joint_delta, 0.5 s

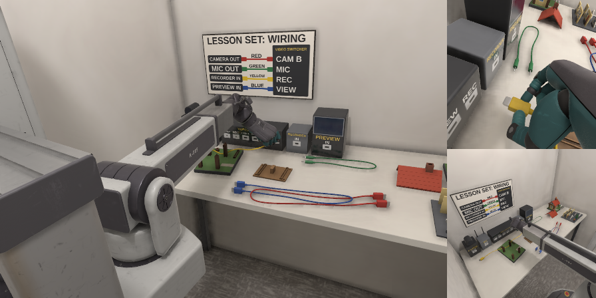R joints -11 89 128 -37 -74 111, 750 31 67, 40 10 -91, 9 -99 -7, 0, tips 18 34 105, 18 60 105, 7 33 70, -8 29 64, -17 31 56. Torso joints 580. Base. Camera -275 -492 596, 73 54 -43, 56 -82 -8

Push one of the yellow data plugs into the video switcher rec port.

R502478535501507511500t501508495i502491495m500500500r500500499l500500500 B500500500
